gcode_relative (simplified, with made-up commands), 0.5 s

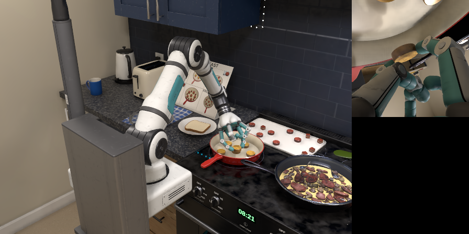R 558 -7 80, -23 -66 -72, -25 -68 70, 39, tips 0 28 100, 25 -8 147, 16 22 108, -16 22 108, -26 -8 147. Base. Camera -538 -758 872, 62 64 -44, 71 -70 -2

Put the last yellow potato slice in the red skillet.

G91 G1 X0.4 Y1.8 Z-35.5 A0.3 B0.3 C-0.5 S39.3
